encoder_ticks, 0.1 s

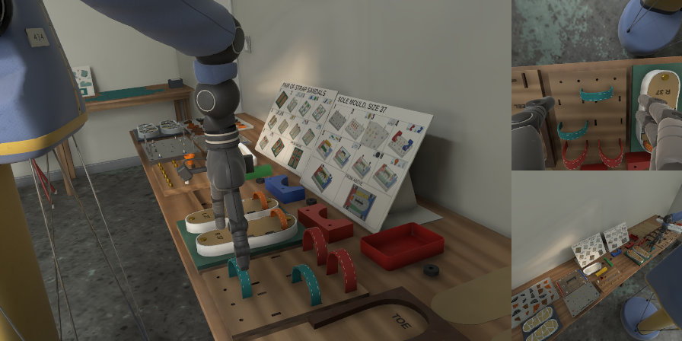R joints 108 62 -129 126 -66 -7 51, 561 -390 99, 0 0 -100, -16 99 0, 143, tips 0 -84 177, 15 81 178, -15 82 179. Torso joints 786. Base. Camera 589 -1138 474, 3 95 -32, 99 -6 -9
3274,2752,580,3479,1294,1970,2624,143,0,-84,177,15,81,178,-15,82,179,786,0,0,2048

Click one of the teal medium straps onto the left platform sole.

3257,2759,603,3478,1282,1968,2465,127,0,-75,177,15,71,178,-15,71,178,786,0,0,2048
